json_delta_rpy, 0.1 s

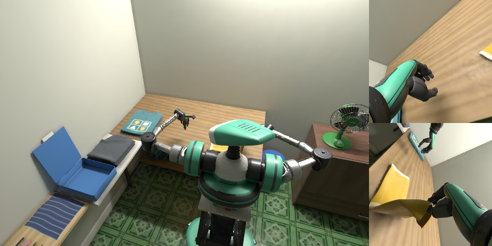R 525 -62 189, 52 13 -85, 24 92 30, 2, tips 16 36 126, 21 53 126, 6 53 127, -12 47 122, -28 49 109. L 531 398 149, 0 0 -100, -100 -1 0, 28, tips 15 -25 124, 21 -68 125, 4 -68 125, -12 -69 122, -28 -71 109. Base. Camera -763 -4 1238, 75 24 -61, 28 -96 -3

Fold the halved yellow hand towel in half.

{"right": {"position": {"x": -0.3, "y": 8.4, "z": 0.3}, "rotation": {"roll": -2.2, "pitch": 0.0, "yaw": 0.3}, "grip": 0.00}}
